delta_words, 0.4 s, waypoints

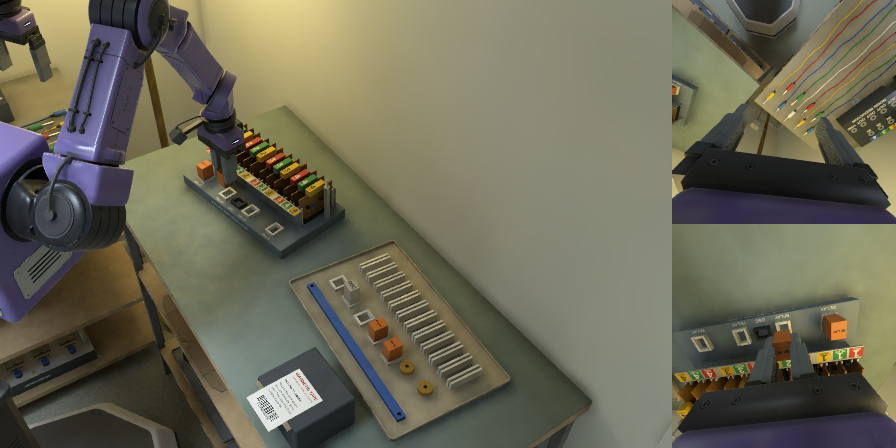R -227 928 1119, 0 100 0, -70 0 71, 21. L -628 752 1238, 0 100 0, -92 0 40, 94. Base. Camera 1018, 0 69 72, 100 0 0

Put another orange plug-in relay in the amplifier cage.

R down 8 tipaway 0 close 12 L left 1 B500500500
